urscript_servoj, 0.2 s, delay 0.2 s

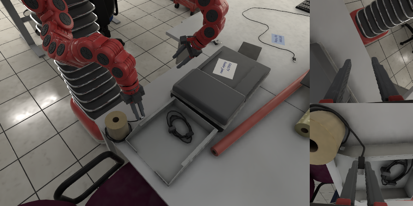R joints -36 11 32 21 52 -34 35, 655 -103 103, 29 1 -96, 13 99 5, 14. L joints -10 34 13 -5 -2 -37 58, 576 202 167, -47 -16 -87, -85 34 40, 44. Torso joints 674. Camera 981 -352 730, -42 43 -80, 69 72 2
servoj([-0.6258, 0.1854, 0.5552, 0.3664, 0.9146, -0.6017, 0.6083]) # right
rq_move(210) # right
servoj([-0.1753, 0.5878, 0.2200, -0.0844, -0.0328, -0.6412, 1.0177]) # left
rq_move(115) # left
set_torso([0.674])

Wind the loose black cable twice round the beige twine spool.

servoj([-0.6512, 0.2248, 0.5473, 0.3089, 0.8780, -0.6141, 0.6256]) # right
rq_move(255) # right
